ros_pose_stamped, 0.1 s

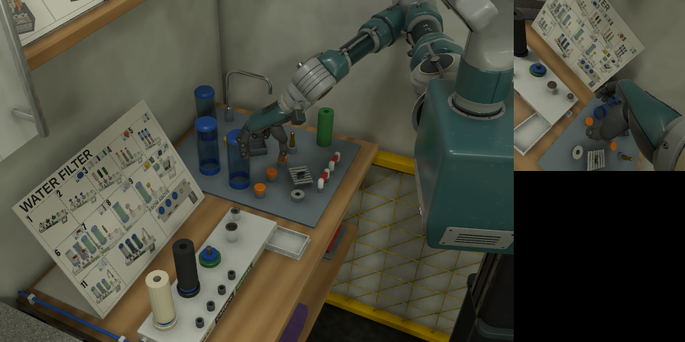R 399 -274 192, 0 0 -100, 100 -7 0, 65, tips 15 7 124, 24 86 126, 7 86 125, -10 40 66, -21 40 59. Base. Camera 282 708 962, 10 -76 -64, -99 -12 -2
pose: {position: {x: 0.3990, y: -0.2742, z: 0.1925}, orientation: {x: -0.731, y: -0.683, z: 0.002, w: 0.001}}
gripper: {position: 0.0647}
thumb: {thumb_x: 0.0153, thumb_y: 0.0066, thumb_z: 0.1243}
index: {index_x: 0.0242, index_y: 0.0862, index_z: 0.1256}
middle: {middle_x: 0.0066, middle_y: 0.0864, middle_z: 0.1254}
ring: {ring_x: -0.0098, ring_y: 0.0401, ring_z: 0.0661}
little: {little_x: -0.0215, little_y: 0.0396, little_z: 0.0592}
base: {forward: 0.0000, left: 0.0000, turn_left: 0.000}

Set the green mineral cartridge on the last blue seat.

pose: {position: {x: 0.3754, y: -0.3241, z: 0.1901}, orientation: {x: -0.766, y: -0.643, z: 0.002, w: 0.002}}
thumb: {thumb_x: 0.0153, thumb_y: 0.0067, thumb_z: 0.1243}
index: {index_x: 0.0242, index_y: 0.0857, index_z: 0.1255}
middle: {middle_x: 0.0066, middle_y: 0.0859, middle_z: 0.1254}
ring: {ring_x: -0.0099, ring_y: 0.0403, ring_z: 0.0659}
little: {little_x: -0.0213, little_y: 0.0396, little_z: 0.0589}
base: {forward: 0.0001, left: 0.0000, turn_left: 0.000}
